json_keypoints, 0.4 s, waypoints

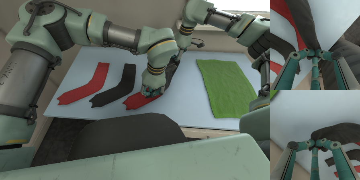R 560 -315 944, 0 0 -100, -30 95 0, 3, tips 0 -10 143, 8 4 142, -8 4 142. L 347 -119 945, 0 0 -100, -64 -77 0, 3, tips 0 11 144, 8 -4 143, -8 -4 143. Base. Head -8 56. Camera 97 -12 1360, 55 -8 -83, -14 -99 0
{"right": {"points": [559.4, -315.1, 1064.2, 563.2, -326.5, 944.3, 556.3, -304.3, 944.2], "thumb": [0.0, -10.2, 143.3], "index": [8.3, 4.1, 142.3], "middle": [-8.4, 4.4, 142.5]}, "left": {"points": [346.6, -118.8, 1064.9, 339.7, -128.2, 944.9, 354.5, -110.3, 944.8], "thumb": [0.0, 10.6, 144.4], "index": [8.4, -4.0, 143.4], "middle": [-8.1, -3.9, 143.3]}, "base": [0.0, 0.0, 0.000], "head": [-0.141, 0.978]}

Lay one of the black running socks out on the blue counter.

{"right": {"points": [577.3, -128.4, 1057.6, 580.6, -138.2, 937.6, 574.1, -119.3, 937.6], "thumb": [0.0, 1.4, 136.8], "index": [-6.7, -3.9, 132.1], "middle": [7.5, -4.6, 132.1]}, "left": {"points": [365.1, 65.2, 1057.1, 358.2, 57.0, 937.1, 372.1, 73.8, 937.1], "thumb": [0.0, -4.3, 136.5], "index": [-10.5, 6.0, 131.4], "middle": [9.8, 6.0, 131.2]}, "base": [0.0, -0.1, 0.000], "head": [-0.143, 0.978]}
